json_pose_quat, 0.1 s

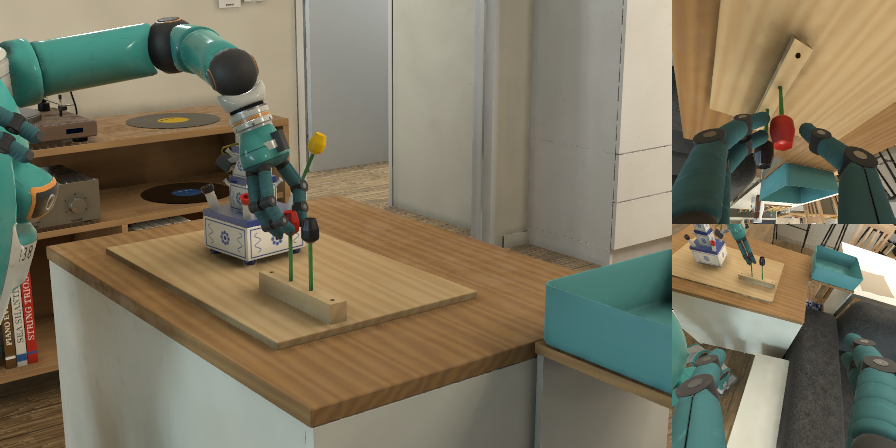R 155 -406 334, 69 31 -66, 56 -79 22, 126, tips 0 -75 146, 12 74 147, -12 74 147. L 526 -20 132, 30 -23 -92, 67 75 4, 33, tips 0 26 146, 12 -23 147, -12 -25 147. Base. Camera 292 -1537 537, 19 95 -26, 98 -20 -2
{"right": {"position": [0.155, -0.406, 0.334], "rotation": [0.024, -0.853, -0.319, -0.413], "gripper": 0.126, "thumb": [0.000, -0.075, 0.146], "index": [0.012, 0.074, 0.147], "middle": [-0.012, 0.074, 0.147]}, "left": {"position": [0.526, -0.020, 0.132], "rotation": [0.187, 0.353, 0.915, -0.053], "gripper": 0.033, "thumb": [0.000, 0.026, 0.146], "index": [0.012, -0.023, 0.147], "middle": [-0.012, -0.025, 0.147]}, "base": [0.000, 0.000, 0.000]}

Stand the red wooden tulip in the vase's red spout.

{"left": {"gripper": 0.023, "thumb": [0.000, 0.021, 0.146], "index": [0.012, -0.018, 0.147], "middle": [-0.012, -0.019, 0.147]}}
